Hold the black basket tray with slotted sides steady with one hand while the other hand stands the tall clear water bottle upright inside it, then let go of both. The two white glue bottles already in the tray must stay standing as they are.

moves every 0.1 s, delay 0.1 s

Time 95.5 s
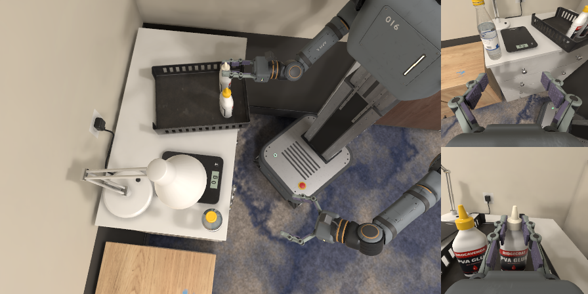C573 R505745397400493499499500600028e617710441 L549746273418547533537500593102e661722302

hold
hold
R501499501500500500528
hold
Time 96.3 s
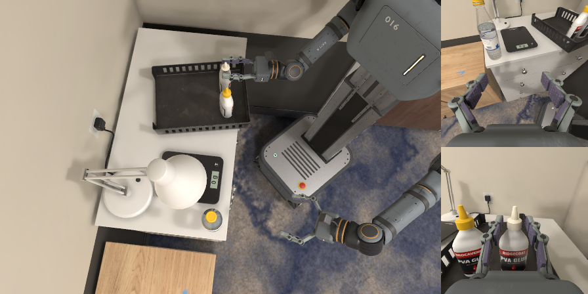C573 R505745397400493499499499600053e617709441 L549746273418547533537500593102e661722302

hold
hold
R500495501
R499480502499501500500
R496463503499503500500
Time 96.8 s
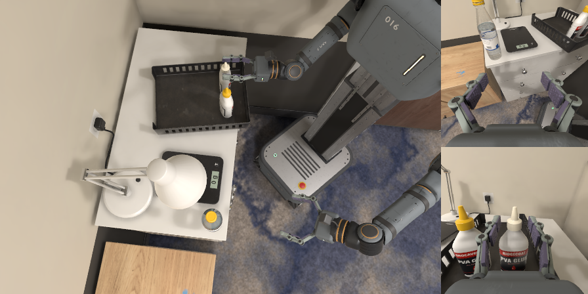C573 R505745397400493499499499600056e617709441 L549746273418547533537500593102e661722302

R489449505498507501500
R481444508496512501500
R475447510494517500500
R473455510492519497500
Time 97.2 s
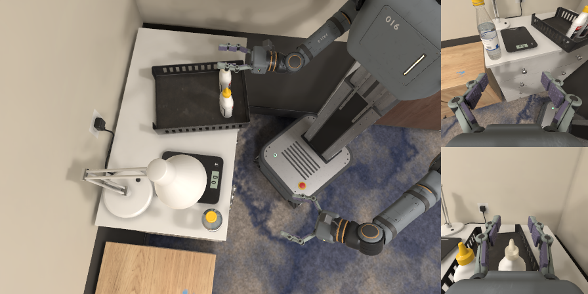C573 R500727399401493510509503600056e618708442 L549746273418547533537500593102e661722302

R473465507491519492500
R476474502490516488500
R479483495490511484500
R483490488490506482500
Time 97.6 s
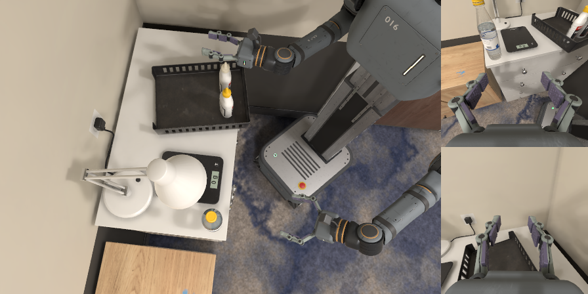C573 R490715400405505531532511594056e611717432 L549746273418547533537500593102e661722302

R486496481491502480500
R489501475492498479500
R492505471493495479500
R495509470494493479497
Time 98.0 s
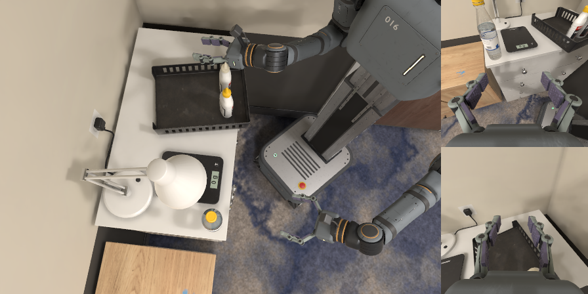C573 R485714393410532531537513592056e600724420 L549746273418547533537500593102e662722302

R498514470495493479500
R501518471497494478494
R503522473498495478500
R505525474499496477496
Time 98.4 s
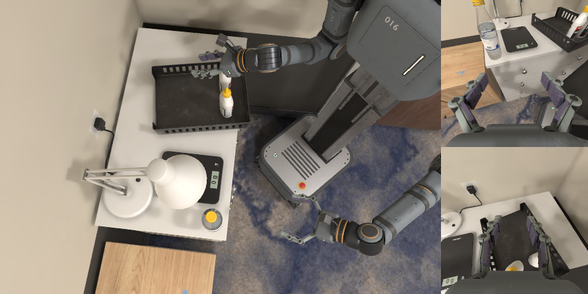C573 R484720382420556523533508594050e590727410 L549746273418547533537500593102e662722302

R507528477499496477500
R508529478500496477496
R507529478500495478500
R505528477500493479496
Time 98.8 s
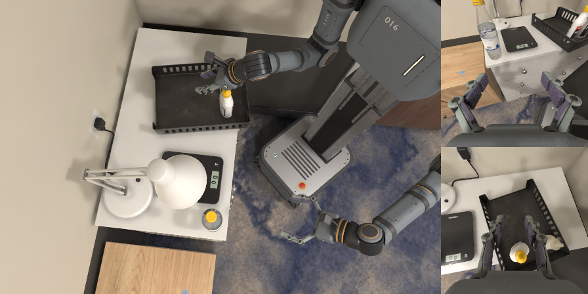C573 R486730373438576519529500596043e580728403 L549746273418547533537500593102e662722302

R502528475498490480500
R498527474497487482496
R494529473496485483500
R492530472496484484500
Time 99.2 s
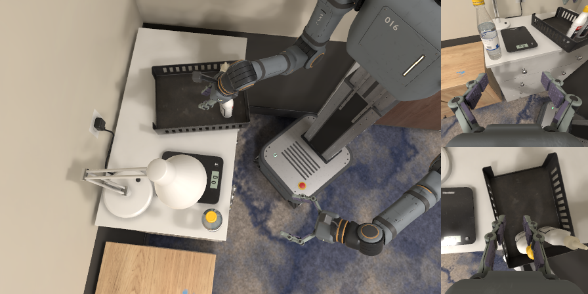C573 R486741364456589511516495599035e570727402 L549746273418547533537500593102e662722302

R490531473496485486500
R490529475496486489500
R492524481496489492500
R494516487497492495500
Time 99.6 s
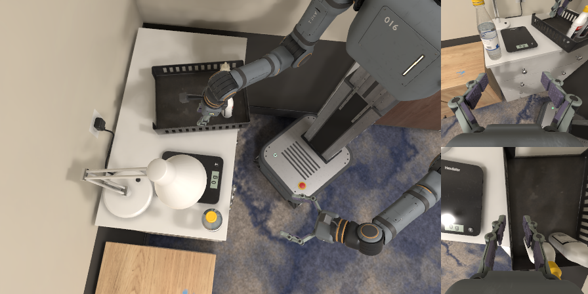C573 R483752354471596502498498600035e560725402 L549746273418547533537500593102e662722302

R497508493
R499502497498498499500
hold
hold
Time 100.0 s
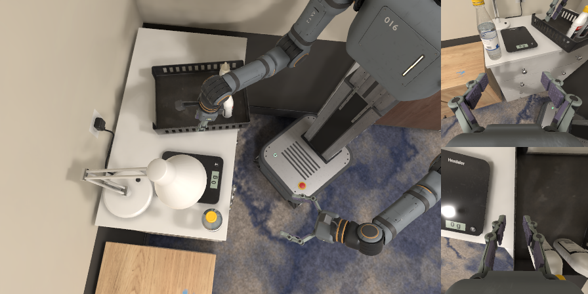C573 R481755351474597498492500600035e557724401 L549746273418547533537500593102e662722302

hold
R498512500
R496525499501500501500
R496532500
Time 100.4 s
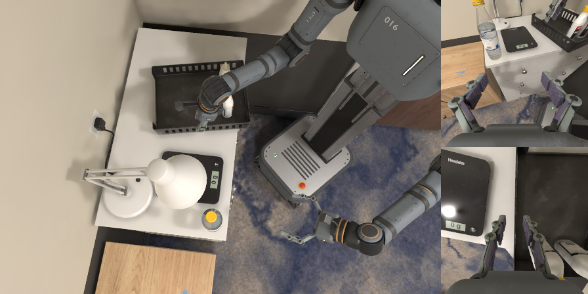C573 R481757351474597497492501600035e556724402 L549746273418547533537500593102e662722302

R496530500
R497523500
R498516501
R499508501
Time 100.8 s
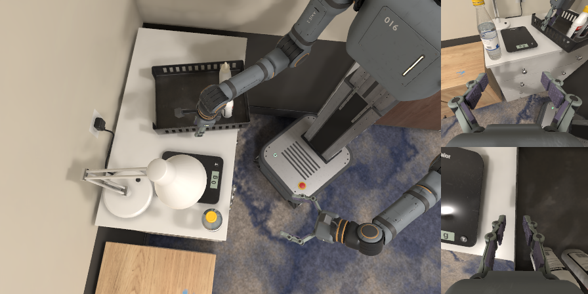C573 R479768351474597498492499600035e557724401 L549746273418547533537500593102e662722302

hold
hold
R501499501500500500465
hold
hold
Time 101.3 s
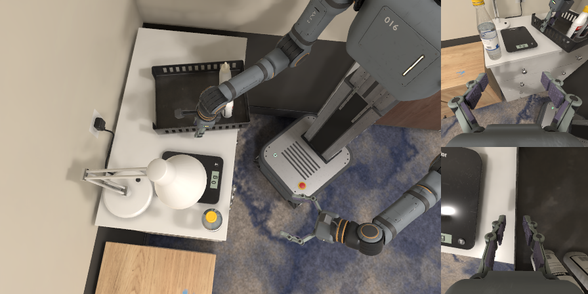C573 R479769351474597498492500600036e557724402 L549746273418547533537500593102e662722302

hold
hold
hold
hold
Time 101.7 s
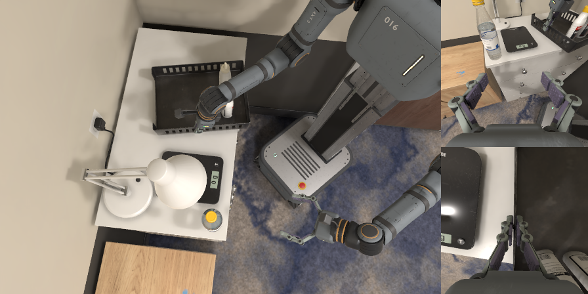C573 R479769351474597499492499600003e557724402 L549746273418547533537500593102e662722302

hold
R501499499
R501499495498501500500
R501499489498503500500
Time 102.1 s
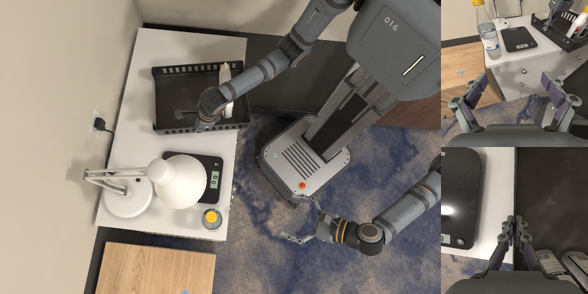C573 R479769351474596500492498600003e557724401 L549746273418547533537500593102e662722302

R502499482498506500500
R502499477498508500500
R502499476498508500500
R502499477498508500500
